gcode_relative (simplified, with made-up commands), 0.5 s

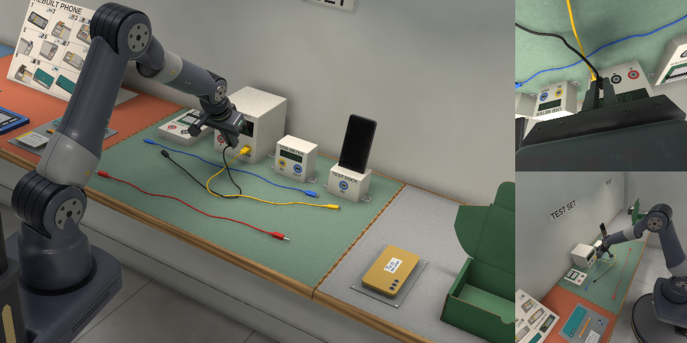R 633 -133 88, 50 -8 -86, 15 99 0, 11. Base. Camera -783 -755 910, 80 31 -51, 39 -92 7

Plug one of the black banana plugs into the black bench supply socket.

G91 G1 X4.7 Y13.9 Z-15.2 A-0.2 B-0.4 C0.0 S0.0
